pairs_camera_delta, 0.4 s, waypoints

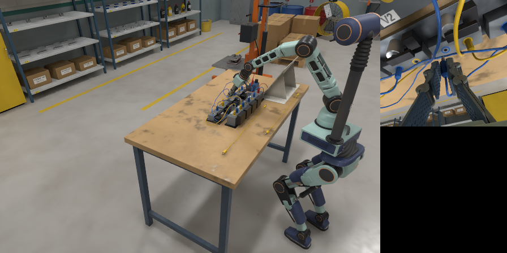R 281 -224 1900, -34 55 77, -70 40 -59, 13. Base. Camera 944, -2 -85 -53

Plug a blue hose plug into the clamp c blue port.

position x=+5 y=+19 z=+11 rotation rx=-0.5 ry=+0.2 rz=-0.1 grip=-13 | base forward=+0 left=+0 turn_left=+0.0
